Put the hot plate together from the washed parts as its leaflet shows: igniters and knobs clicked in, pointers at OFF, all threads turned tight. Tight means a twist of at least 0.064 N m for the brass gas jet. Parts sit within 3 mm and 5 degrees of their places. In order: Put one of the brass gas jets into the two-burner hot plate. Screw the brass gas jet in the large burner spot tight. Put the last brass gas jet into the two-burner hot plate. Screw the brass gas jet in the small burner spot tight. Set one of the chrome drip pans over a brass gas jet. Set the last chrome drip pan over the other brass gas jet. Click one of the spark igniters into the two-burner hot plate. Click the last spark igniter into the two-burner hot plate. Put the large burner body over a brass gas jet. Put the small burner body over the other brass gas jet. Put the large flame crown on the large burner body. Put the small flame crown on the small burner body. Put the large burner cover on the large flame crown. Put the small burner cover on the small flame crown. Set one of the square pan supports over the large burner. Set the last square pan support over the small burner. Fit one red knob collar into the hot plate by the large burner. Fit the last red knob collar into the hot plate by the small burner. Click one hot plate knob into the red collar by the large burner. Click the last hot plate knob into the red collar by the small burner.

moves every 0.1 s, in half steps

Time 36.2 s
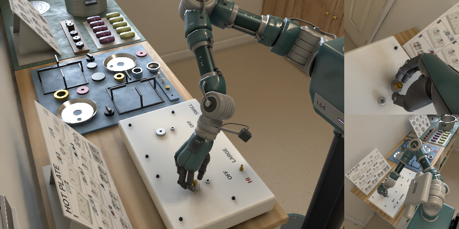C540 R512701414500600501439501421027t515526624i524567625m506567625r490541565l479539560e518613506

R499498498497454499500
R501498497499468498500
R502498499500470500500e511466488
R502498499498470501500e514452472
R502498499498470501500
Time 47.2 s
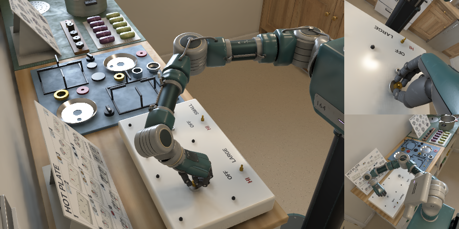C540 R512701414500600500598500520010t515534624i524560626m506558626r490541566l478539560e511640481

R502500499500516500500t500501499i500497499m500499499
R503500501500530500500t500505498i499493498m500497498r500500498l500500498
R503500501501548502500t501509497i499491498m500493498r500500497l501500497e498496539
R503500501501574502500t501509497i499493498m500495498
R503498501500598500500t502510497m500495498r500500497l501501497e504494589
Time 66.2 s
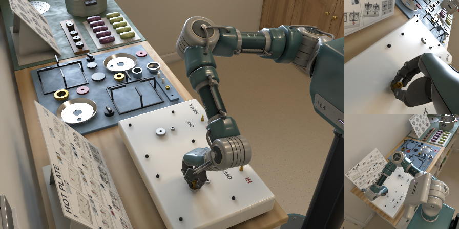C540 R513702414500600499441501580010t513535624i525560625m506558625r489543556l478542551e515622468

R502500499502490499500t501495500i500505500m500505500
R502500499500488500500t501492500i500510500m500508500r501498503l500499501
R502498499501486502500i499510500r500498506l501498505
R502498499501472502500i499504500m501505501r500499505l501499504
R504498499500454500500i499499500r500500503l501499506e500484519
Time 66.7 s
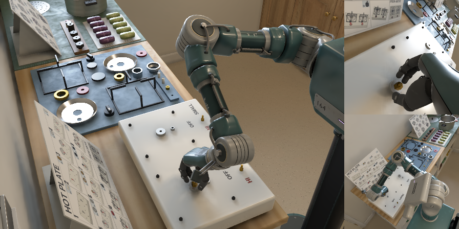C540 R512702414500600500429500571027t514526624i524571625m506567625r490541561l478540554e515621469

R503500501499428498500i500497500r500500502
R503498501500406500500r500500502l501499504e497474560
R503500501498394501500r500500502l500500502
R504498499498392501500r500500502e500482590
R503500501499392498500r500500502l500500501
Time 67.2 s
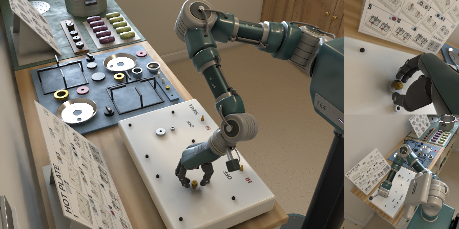C540 R512702414500600500400500496027t514526624i524568625m507568626r490541564l478539559e515616485

R502498499499392498500t501501500m500498500e508496607
R502498499497394499500t501502499m500498499e509516611
R502498499497396499500t501500500i500501500m500499500r500500501
R502500499497410499500t500501500i500500501m500498499
R501498497498428501500t500507499i500497500m500495499r500500499l501500498
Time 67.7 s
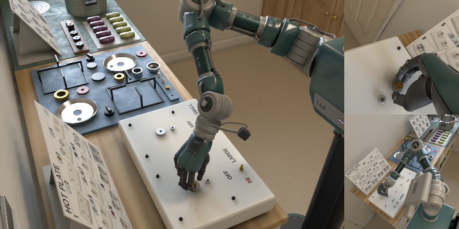C540 R512702414500600501438501422026t515527624i524568625m507567625r490541566l478539560e517616508

R501498497497440499500t501513497i499494499m499493498r500500497l501500497e513468506
R502498499497446499500t501514496i499493498m499492497
R502498499498464501500t500495501i500500501m500500501r500500502l500500501
Rt499492502i501503501m501500500r500500502
Rt498491502m501501500r500500502
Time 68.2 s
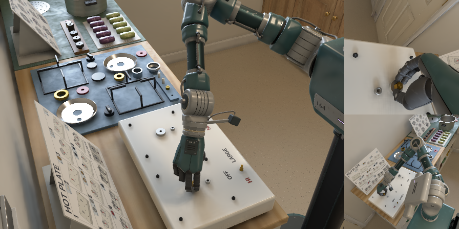C540 R512702414500600500478500402019t516531624i523564626m506565626r490540565l479539559e519610508

R502498499t499497501r500500501l500500501
hold
Rt500502500
R504500499500498500500
R504502499500484500500e497512505
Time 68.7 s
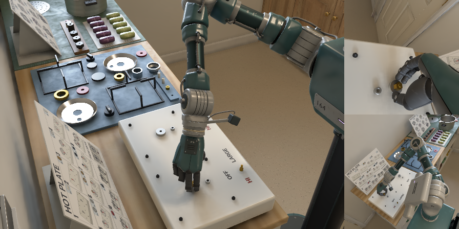C540 R512702414500600500478500402023t515528625i524566625m507566625r490540566l479539560e519610508

R501502497500470500500t500503500i500498500m500498500e492538520
R501500497498476501500t500505500i500495500m500495500
Rt500505500i500495500
R504500501500498500500t500505500i500495500m499500500
Rt500501500i500495500m500500499
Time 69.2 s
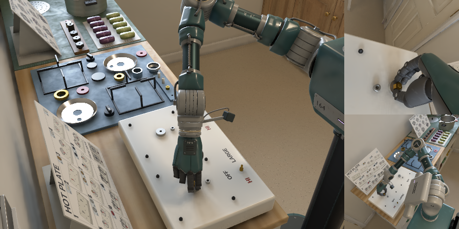C540 R512702414500600499493499400015t515532625i524561625m507564626r490540566l479539560e518615510

Ri500495500
R504500499t501505498i499497499m500496499
Rt501509497i499496498m500496499r500500498l500500498
Rr500500497
Rt501508498m500498499l501500498
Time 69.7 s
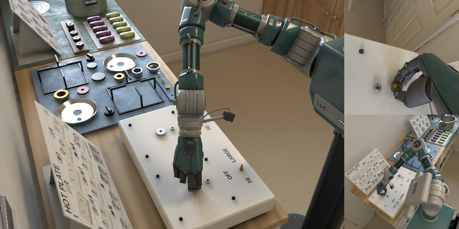C540 R512702414500600500493500400011t515534624i524560626m506560624r490540565l478539559e518615511

Rt501508498i499494498r500501498l501501498
Rt501509498m500498500r500501498l501501498
Rt501510497i498493498m500498499r500500497l500501498
Rt501512496i498492497m500497499r500500497l500500498
R504500499503514501500t501513496m500497499l500500498e500498500
R504500499503530501500t502514496i498491497m500496499r500501498l500501498e500500500
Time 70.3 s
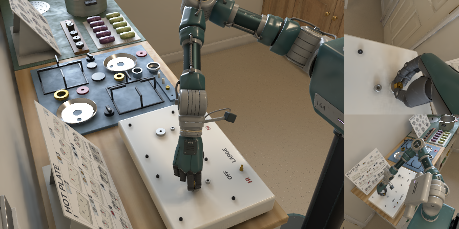C540 R512702414500600500487500401008t514536624i524558625m506559624r490541560l479540554e518615510

R504498499502544499500t502515495m499495498e497520511
R504500499500554500500t503516495r500501498l500501499e492548521
R504500499501558502500t503517494i499492497m499494497l500500499e489564516
R504500499501560502500t504518493m500494497e487560506
R501498497500560500500t504518493i498491497m500493497
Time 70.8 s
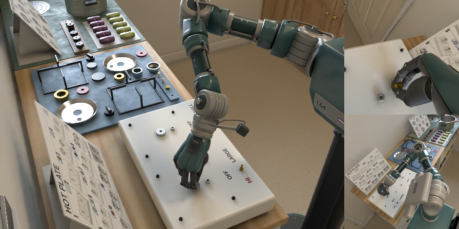C540 R512702414500600500441500419006t513537624i524558625m506558624r490542558l478541553e516626513

R501498497500558500500t505519493i498490497r499501499l500500499
R501498497501558502500t505520492m500493497
R501498497501558502500
R501500497503558501500
R502500499503558501500t507521491i497491496m500492496r500500499l500501499e490498442
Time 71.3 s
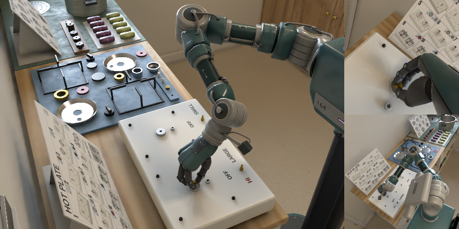C540 R512702414500600499409500459005t511537623i525556625m506558624r489543557l478541552e513630503

R502498499502558499500
R502498499502558499500t510521492
R502498499502556499500t510519493i497492497m500492496
R503498501503540501500t505509498i499496499m500496499
R502498499503518501500t501500500i501500500m499500500
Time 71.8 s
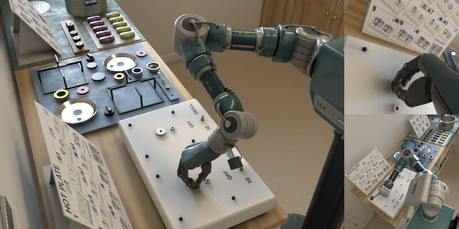C540 R512702414499600500400499502006t509537623i524557625m507558624r490543556l478542551e512631490

Rt501499500i501501500m499501500
Rt501499500i500502500m500502500
Rt501498500i500503500m500503500
Rt501497500i500504500m500504500
Rt504491500i499508500m500508501r500500503l500500503
Rt505492500i499507500m500506501r500499504l501498505
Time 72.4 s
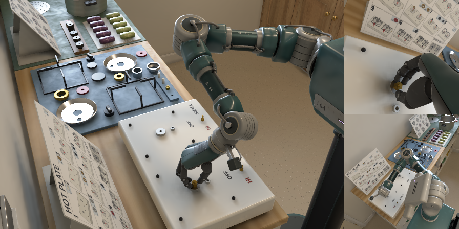C540 R512702414500600500400500502017t510532624i525562625m506564624r490543557l478542551e512631489

Ri499505500r500498507l501498506
Rl501499503
Rr500501503l500500502
Rr500500502l500500502
Rt501500501r500500502
hold
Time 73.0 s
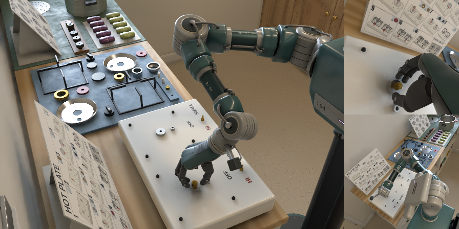C540 R512702414500600500400500502027t515526624i524567625m506567625r490541565l478540559e512631489

Rr500499501
R502500499499466498500r500499501l501499501e503490535
R503500501499420498500
R503498503497390499500e517490610
R503498503497382499500
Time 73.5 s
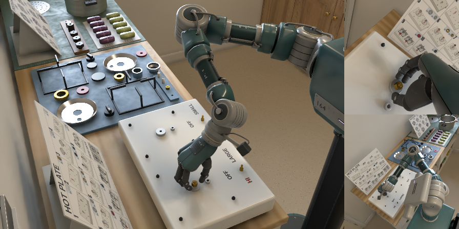C540 R512702414501600501410501457027t515526625i524567625m506567625r490540566l479539560e513629502

R504498499498414501500
R503498497499460503500
R503498495498490501500
hold
hold
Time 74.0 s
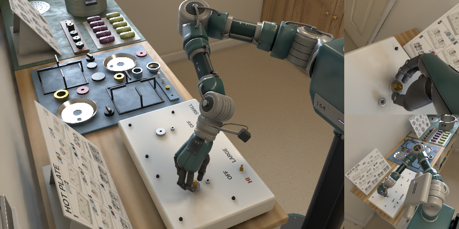C540 R512701414500600500433500426027t515526625i524567625m506567625r490540566l479539560e515629511

R503500501500504500500
R503502501500510500500t500502500e499496496
R504502499500510500500t500506500i500496501m500496501
hold
Rt500505500i500495500m500495500
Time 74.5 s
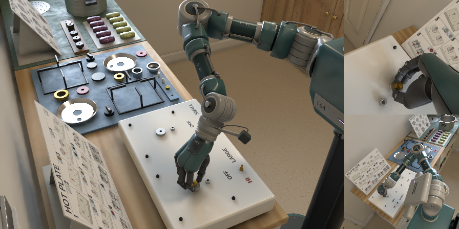C540 R512702414500600500429500429020t515530625i524565626m506565626r490540566l479539560e515628510

Rt500505500i500493499m500499499
Rt500505500i500493499
Rt500505500
Rt500506498i499496499m500495499
Rt501515494i498492497m500491497r500500497l500500498
Rt502524490i497487495m500486495l501500497
Rt502524490m500486494r500500497
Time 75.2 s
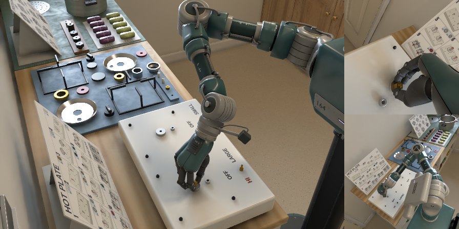C540 R512702414500600500429500429013t515535624i524561626m506565626r490540564l479539558e515628510

Ri497487495r500500497l501501497
Rr500500497
Rr500500497l500500498
Rr500500497l500500498
hold
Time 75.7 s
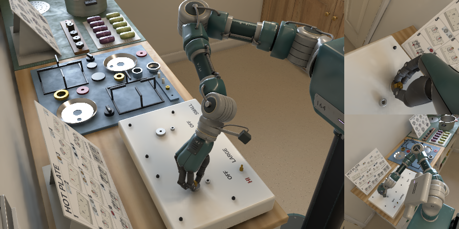C540 R512702414500600499429500429013t515536624i524561626m507565626r490540559l479540554e515628511

Rr500501497l500501498
Rm499486494
Rt502519492i498489496m499488495r500501500
Rt501507497i499497498m499494497r500500503l500500503
Rt500495500i499504499m500500499r500499504l500499504
Rt500492501i500505500m500501500r500500507
Rt500491501i500505500m500501500l501498503
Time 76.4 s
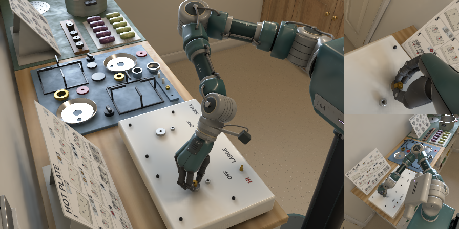C540 R512702414500600500429500429018t515532624i523564625m506566625r490540562l478540556e515628511

Rt500494500l501499503
Rt500498500i500501500r500500502
hold
Rt500501500l500500501
R502496499t500502500i500499500m500498500
Rt500506500i500495500m500495500
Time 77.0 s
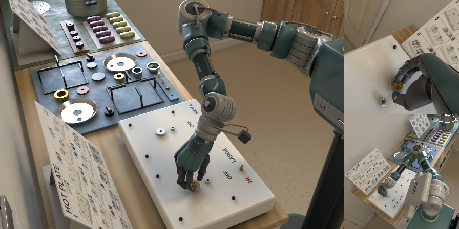C540 R512702414500600500429500429023t515528624i524566625m506566626r490540566l479539559e515628511

Rm500495500
Rt500505500i500495500m500494500
Rt500505500i500495500m500494500
Rt500504500i500495500m500494500
Rt500505500i500494500m500499500
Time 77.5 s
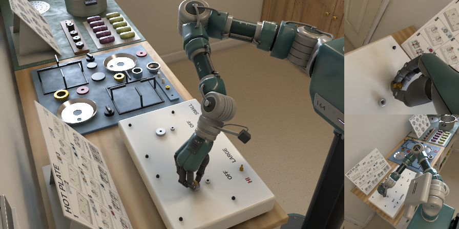C540 R512701414500600500429500429010t515534625i524559626m506558626r490540566l479539559e515628511

Rt501507498i499497499m500496498r500500499
Rt502517494i498493497m499492496r500500497l500501498
Rt503525489i497489495m499487493l501500497
Rr500500497l501501497
Rt502524490i497486495m500488495r500500497l501501497
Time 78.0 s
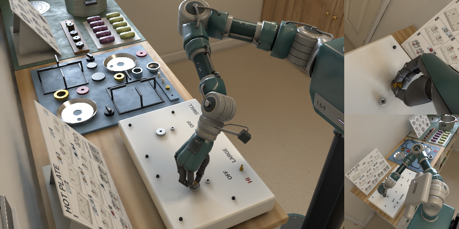C540 R512702414500600500429500429006t516537624i524558625m506556625r490540563l479539557e515628511

Rr500500497
Rr500500497l500500498
Rr500500497l500500498
hold
R503500497500510500500m499489494r500501497l500501498
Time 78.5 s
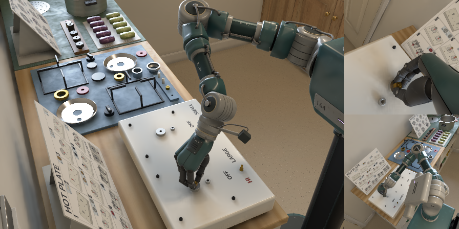C540 R512702414500600500429500429006t516536624i524558626m506556625r491540559l479540553e515628511

R503500497500526500500
R504500499500538500500
R502500499502544499500t503525489i498488495r499501499l500501499
R502500499502546499500e491498459
R502498499503546501500
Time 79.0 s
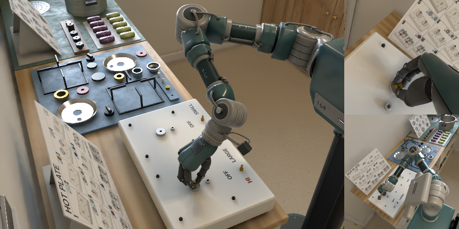C540 R512702414500600500409500459005t511537624i525556625m506557626r490542557l478542551e513629503

R502498499501546502500t507524490m500487494r500502499
R500498500500546500500
R501498502500546500500
R503498501502546499500t509522491i497491496m498487494e496500457
R502498499502534499500t504510497i499496499m499495498
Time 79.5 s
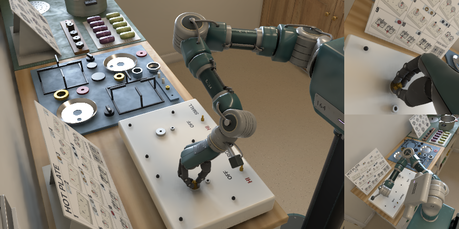C540 R512702414500600500400500499004t509537623i525556625m506556625r490543556l478542551e512630491

Rt500499500i501500500m500501500
R504498499i500501500m501503500
Rt501498500i500502500m500503500
Rt501498500i499502500m500503500
Rt501496500i500504500m500504500
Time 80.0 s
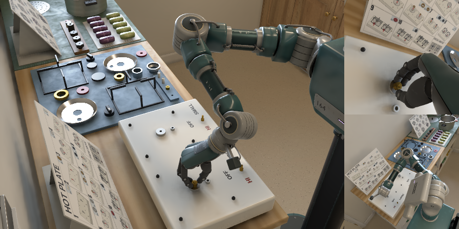C540 R512701414500600500400500502011t510534624i525559625m507560626r490543556l478542551e512630489

Rt503491500i499510500m500509500r500499502l500499504
Rt504492501r500498506l500499503
R502500499i499505500m500505500r500498504l501498506
Rt502498500r500497504l500499503
Rt502500500r500498504l500500503
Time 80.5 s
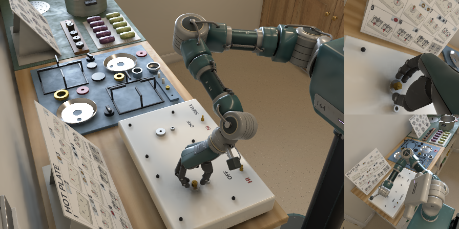C540 R512702414500600500400500502027t514526624i524568625m507568626r490540562l478540557e512630489

Rl500500502
hold
Rr500500502
Rr500501501l501500501
Rr500501501
Rr500501501
R502500499500466500500
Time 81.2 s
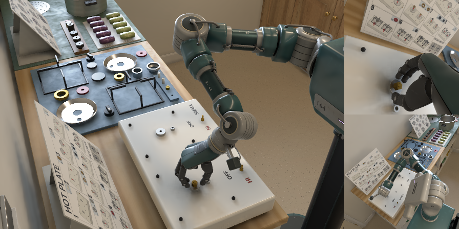C540 R512702414500600500400500500027t515526624i524567625m507568626r490540566l479540559e512630489

R501500497500418500500e509492577
R503498501499388498500
R504498501497382499500e522492606
R504498499496414501500
R503496497496460501500
